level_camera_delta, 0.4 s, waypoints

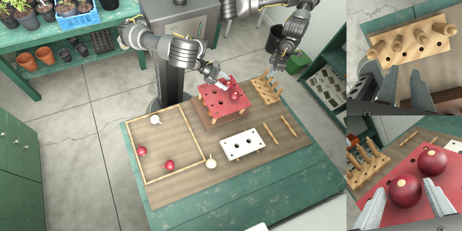R 275 872 667, 82 51 -28, -32 -1 -95, 58. L 545 899 762, 0 100 1, -16 1 -99, 19. Base. Camera 1068, 0 88 48, 100 0 0

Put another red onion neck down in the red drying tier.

R459471481509503507500 L500500500 B500500500
